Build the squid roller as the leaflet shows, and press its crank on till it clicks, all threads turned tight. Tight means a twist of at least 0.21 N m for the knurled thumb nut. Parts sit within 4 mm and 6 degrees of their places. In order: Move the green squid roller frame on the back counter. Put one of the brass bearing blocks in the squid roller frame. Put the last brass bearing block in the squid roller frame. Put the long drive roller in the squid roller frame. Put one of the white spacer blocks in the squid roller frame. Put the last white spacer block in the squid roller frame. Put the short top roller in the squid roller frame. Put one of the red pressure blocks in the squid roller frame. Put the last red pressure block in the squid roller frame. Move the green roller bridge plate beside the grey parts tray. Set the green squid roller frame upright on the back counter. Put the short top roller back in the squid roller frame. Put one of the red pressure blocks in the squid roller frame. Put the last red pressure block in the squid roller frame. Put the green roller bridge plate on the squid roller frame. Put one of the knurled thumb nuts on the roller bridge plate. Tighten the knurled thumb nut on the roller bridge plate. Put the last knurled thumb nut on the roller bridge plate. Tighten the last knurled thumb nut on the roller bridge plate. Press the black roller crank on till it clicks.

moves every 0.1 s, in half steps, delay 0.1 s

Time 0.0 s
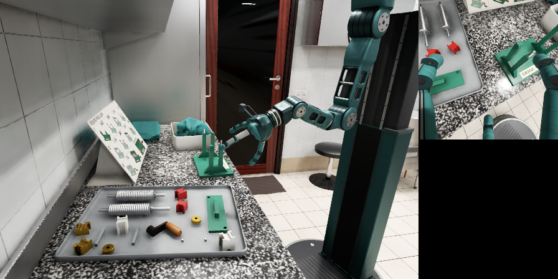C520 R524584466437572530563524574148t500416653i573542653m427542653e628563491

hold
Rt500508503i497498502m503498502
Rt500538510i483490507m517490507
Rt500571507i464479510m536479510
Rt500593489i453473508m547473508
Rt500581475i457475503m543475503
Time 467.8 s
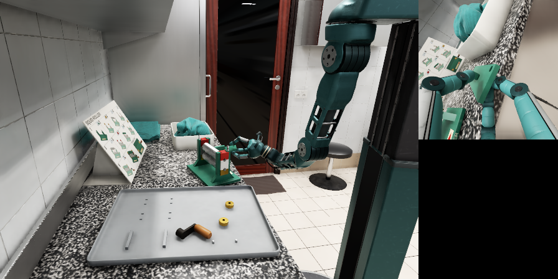C520 R532622553416523549525597498016t500467653i507504653m493504650e596588471

R502520500494502502500i509505499m494503505
R500516498494500502500i508504499m496502504
R500516498494500502500i503502499m498501504
R500516500496500502500i496498500m503498501
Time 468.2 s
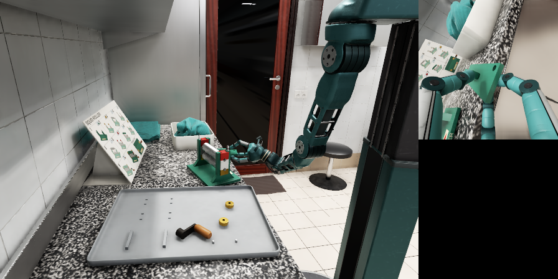C520 R532627553416524549523597492029t500467653i516509652m486508655e595587475

R500514500i490494500m507496497
R500516500498500500500m507496496
R500516500
R500510498m502499499
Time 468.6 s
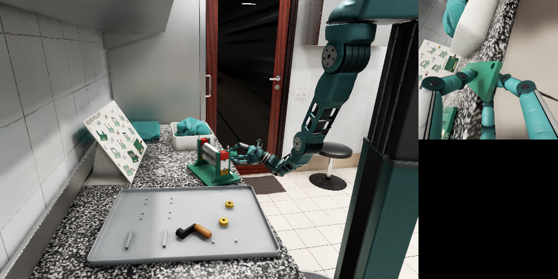C520 R532631553416524548522597491021t500467653i510506652m491505654e594585480

hold
hold
R500500500
hold
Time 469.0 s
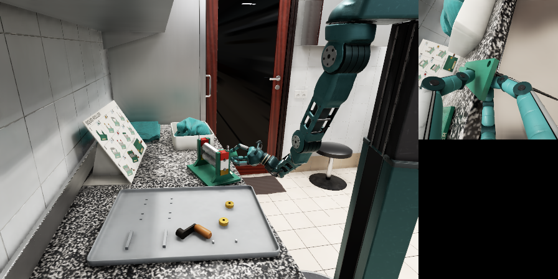C520 R532632553416524548522597490017t500467653i508505652m492505653e594585482

hold
hold
hold
R500500500
R500502500
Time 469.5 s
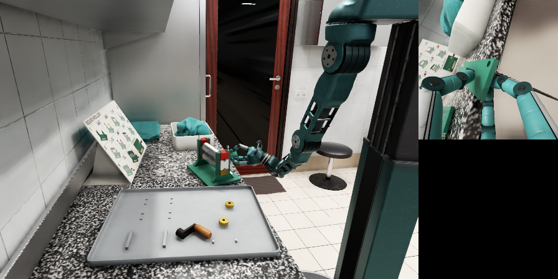C520 R532632553416524548522597490017t500467653i508505652m492505653e594585482

hold
hold
hold
R518500495
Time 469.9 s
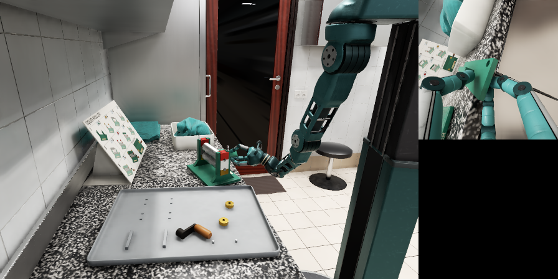C520 R532632553416524548522597490017t500467653i508505652m492505653e594584483

R536500490
R543500488
R539498488
R532490490
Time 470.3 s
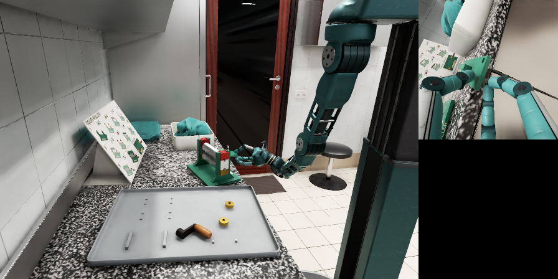C520 R539632551416524548522597490017t500467653i508505652m492505653e597586479

R524478493500498500500
R518464495
R514450495
R512440493
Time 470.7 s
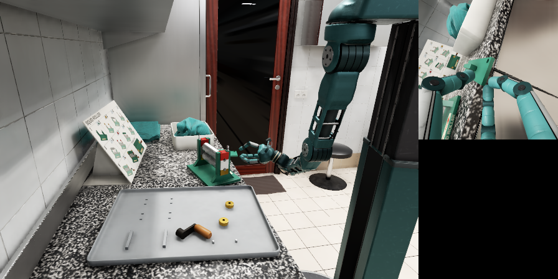C520 R544626550415524547522597490017t500467653i508505652m492505653e600589470

R510438493
R506460498
R502484500
hold
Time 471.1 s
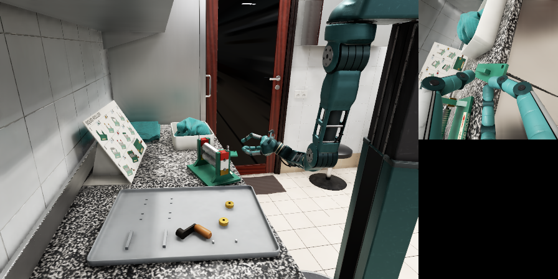C520 R546616549415524547522597490017t500467653i508505652m492505653e600591460

hold
hold
R500492500e500492500
R500480500e500478500
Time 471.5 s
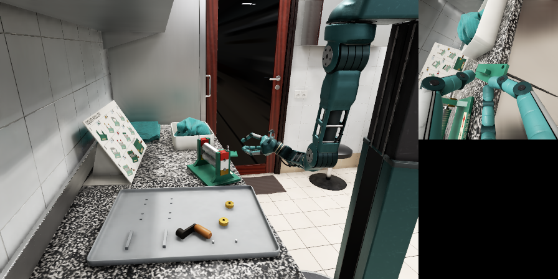C520 R546616549415524547522597490017t500467653i508505652m492505653e600591460

R500466500e500464500
R500454500e500458498
R500446500e500458494
R500452500e500460496
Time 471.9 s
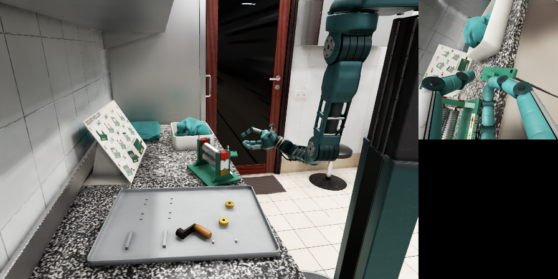C520 R546607549415524547522597490017t500467653i508505652m492505653e600584460

R500458500e500460498
R500462500e500460500
R500462500e500460500
R500462500e500460500
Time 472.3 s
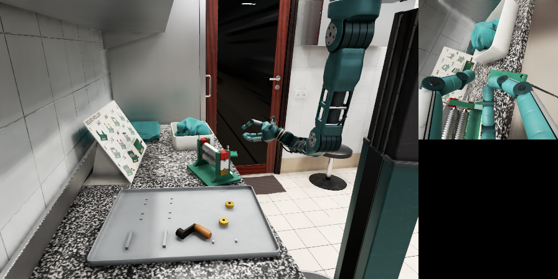C520 R546598549415524547522597490017t500467653i508505652m492505653e600575459

R500460500e500460500
R500460500e500460500
R500462500e500460500
R500464500e500460500
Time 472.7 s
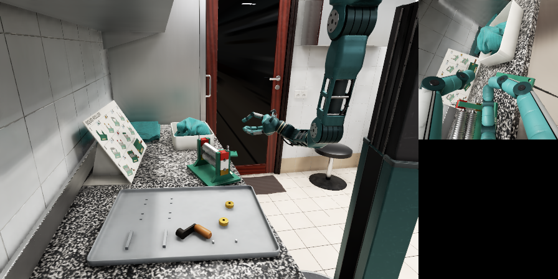C520 R546589549415524547522597490017t500467653i508505652m492505653e600567459

R500470500e500460504
R500482500e500468506
hold
hold
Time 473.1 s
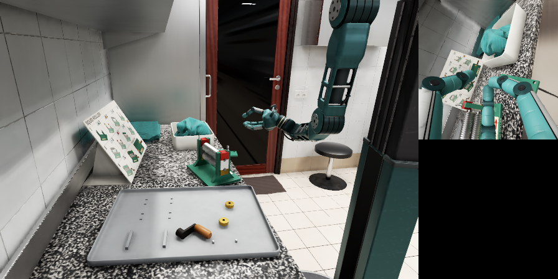C520 R546584549415524547522597490017t500467653i508505652m492505653e600559460

hold
hold
hold
R491494488502496500500
R483488477504490500500
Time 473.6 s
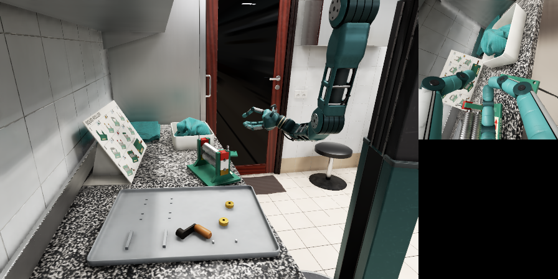C520 R546584549415524547522597490017t500467653i508505652m492505653e600558460

R478484467504486500500
R474482461506484500500
R470480454508480500500
R467478446508476500500
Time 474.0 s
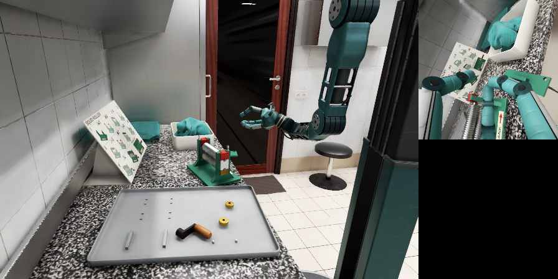C520 R541581542411523540523597496017t500467653i508505652m492505653e600559458

R464476430508470498500
R464476418510466497500
R465474406512462495500
R466476394512458493500
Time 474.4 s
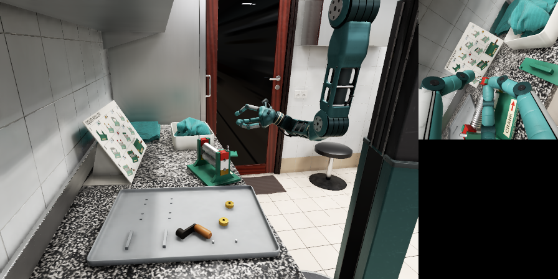C520 R533576527405522522524597507017t500467653i508505652m492505653e600559453

R474478387512456491500
R482482387511456489500
R490486386511456487500
R498490386511456487500
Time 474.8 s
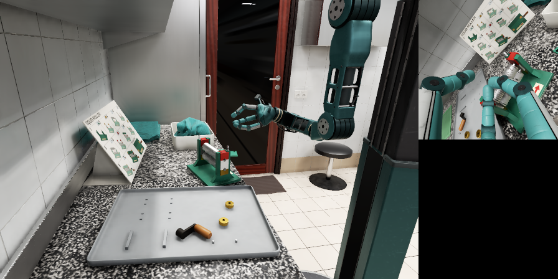C520 R527572502404528494526593524017t500467653i508505652m492505653e601559447

R508494391511458485500
R515496399511460483500
R517498413511466485500
R520500427509470485500
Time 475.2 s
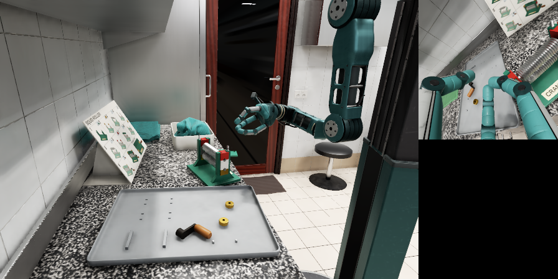C520 R529571478414541469527587540017t500467653i508505652m492505653e604558440

R521500441507476488500
R519500451505480490500
R518500461505482490500
R516502469506486492500
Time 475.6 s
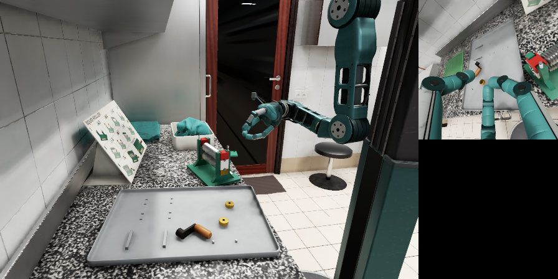C520 R533571464425551457527582551017t500467653i508505652m492505653e606558436

R509502482502492496500
R504500494
hold
hold
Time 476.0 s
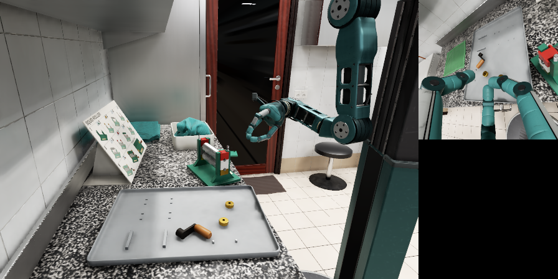C520 R536571459430555454526580554017t500467653i508505652m492505653e607558435

hold
B500500496
B500500489
B500500479
B500500470
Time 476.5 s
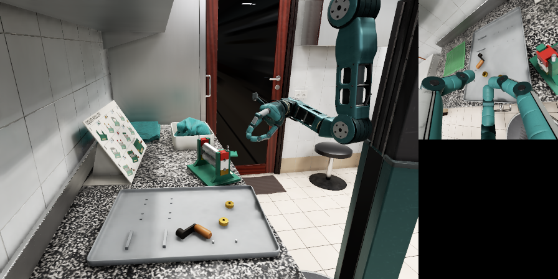C520 R536571460430555454527580554017t500467653i508505652m492505653e607558435

B500500462
R500500502 B500500455
B500500448
B500500442
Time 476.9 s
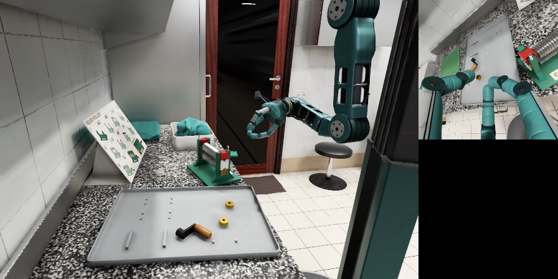C520 R538571470425555462533580551017t500467653i508505652m492505653e606558437

B500500436
B500500431
B500500427
B500500424
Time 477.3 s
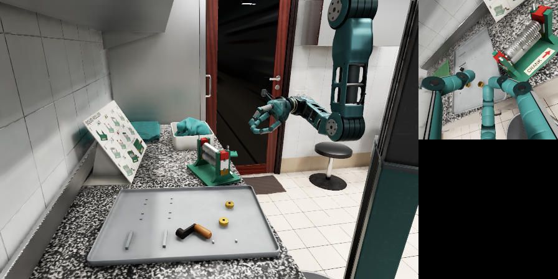C520 R544571485419555477542580544017t500467653i508505652m492505653e604558440

B500500421
B500500418
B500500417
B500500417
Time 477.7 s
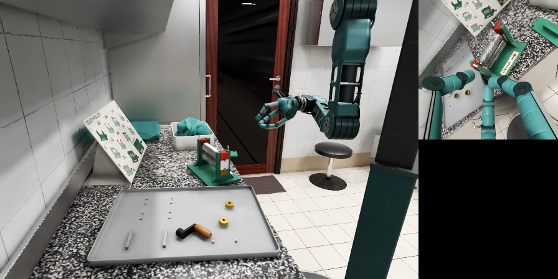C520 R555571502416555497551580532017t500467653i508505652m492505653e603558444

B500500418
B500500419
B500500422
B500500426
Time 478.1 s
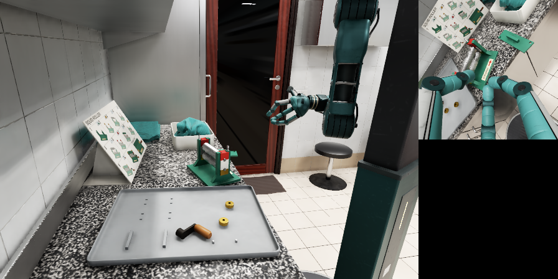C520 R571571516418555518557580519017t500467653i508505652m492505653e603558448

B500500430
B500500435
B500500441
B500500448
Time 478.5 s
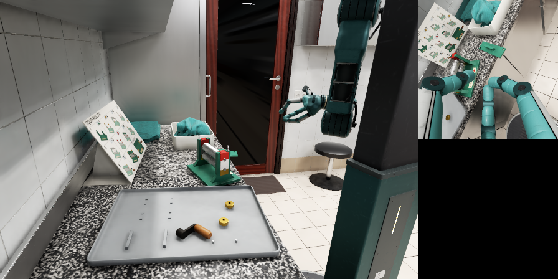C520 R587571525424555535560580506017t500467653i508505652m492505653e604558452

B500500454
B500500461
B500500470
B500500478
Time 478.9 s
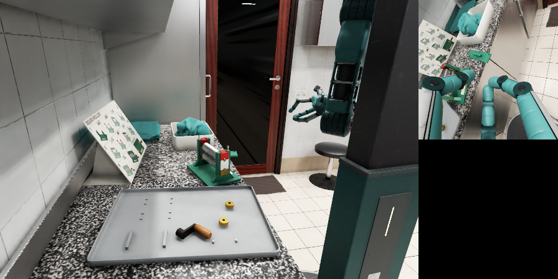C520 R599571529430555545560580498017t500467653i508505652m492505653e605558454

B500500486
R498500500
B506500500
B516500501
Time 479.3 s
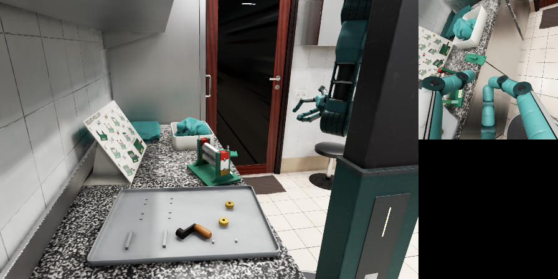C520 R603571530432555549560580495017t500467653i508505652m492505653e606558455

B528500501
B539500501
B549500501
B556500501
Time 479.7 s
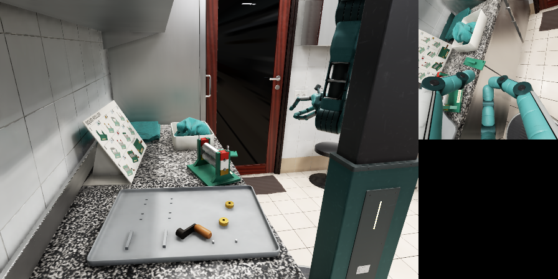C520 R601571539432554549560580495017t500467653i508505652m492505653e604558465

B561500501
B565500501
B566500501
B565500501
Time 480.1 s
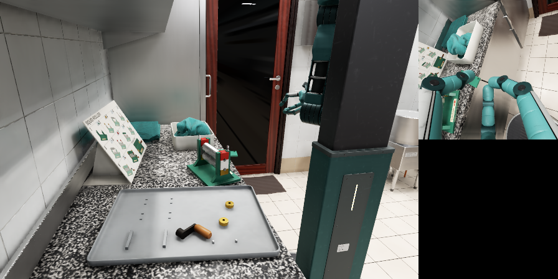C520 R596571566432555548560580495017t500467653i508505652m492505653e599558491

B562500501
B557500501
B549500501
B540500501
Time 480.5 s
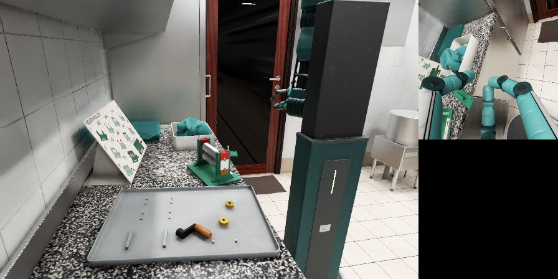C520 R591572593431555548560580495017t500467653i508505652m492505653e595558517

B530500500
B519500500
B508500500
hold
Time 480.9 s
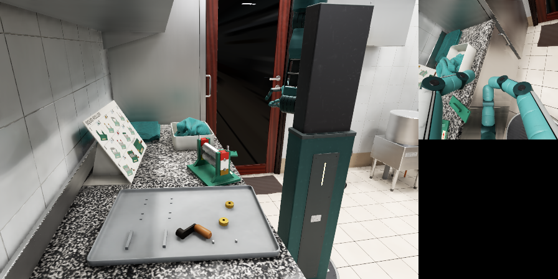C520 R589572606431555548560580495017t500467653i508505652m492505653e592558531

hold
hold
hold
hold
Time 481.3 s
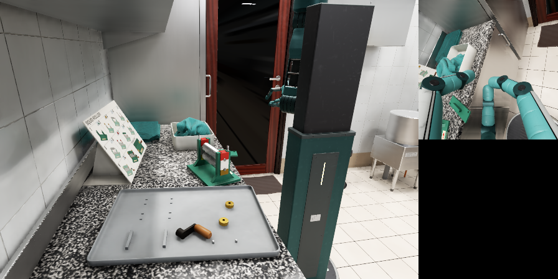C520 R589571606431555548560580495017t500467653i508505652m492505653e592558531

hold
hold
hold
R490506499498494496500
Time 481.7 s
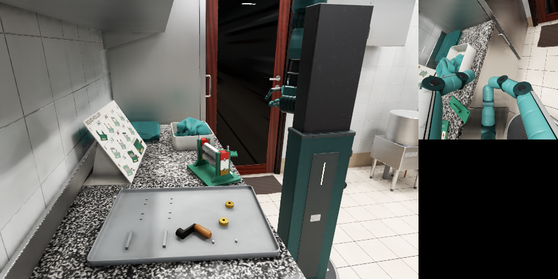C520 R588572607431555548560580495017t500467653i508505652m492505653e592558531

R480514501496486494500
R470518502494478492500
R464522500493474488500
R456524498493470486500
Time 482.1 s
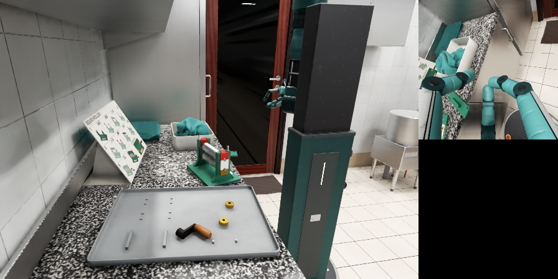C520 R584574606429559540564577499017t500467653i508505652m492505653e595558532

R448528495493464482500
R433534491493456476500
R421540486493448474500
R415540482497444472500
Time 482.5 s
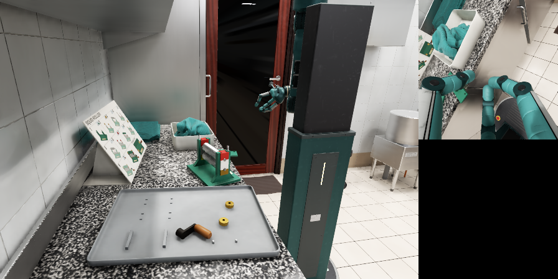C520 R575580605430568521571570511017t500467653i508505652m492505653e601559537

R411538477500444470500
R408538469502444470500
R406538461506444470500
R405540451511442471500
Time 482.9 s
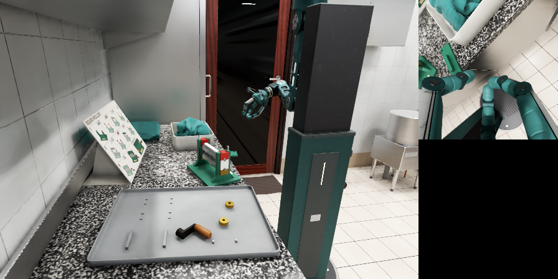C520 R554590599447584490574551544017t500467653i508505652m492505653e603559547

R405542443513442473500
R410542435517442475500
R414540428519444477500
R420538422521444481500
